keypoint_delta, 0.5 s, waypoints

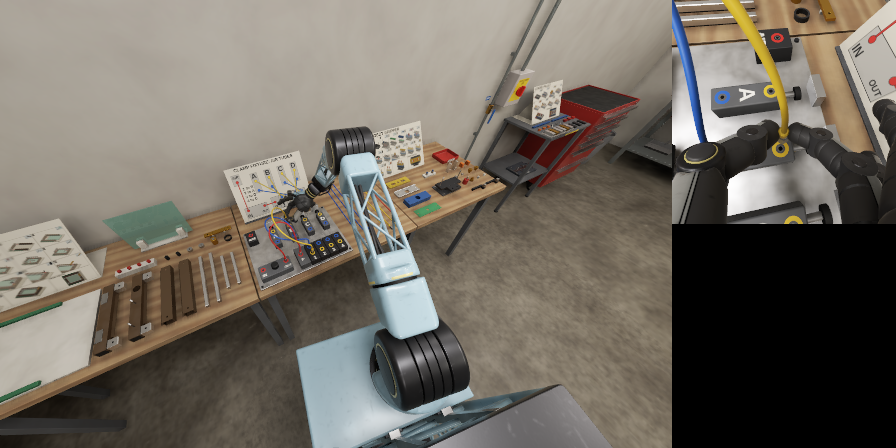R -251 860 803, -69 70 -17, -27 -2 96, 5, tips 0 -16 175, 30 95 176, 0 13 177, -30 95 176. Base. Head -17 49. Camera 1835, 0 75 66, 100 0 0

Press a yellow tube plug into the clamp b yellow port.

R508530502497498505499498496t500521490i500501500m500468483r500500500 B500500500 E501500
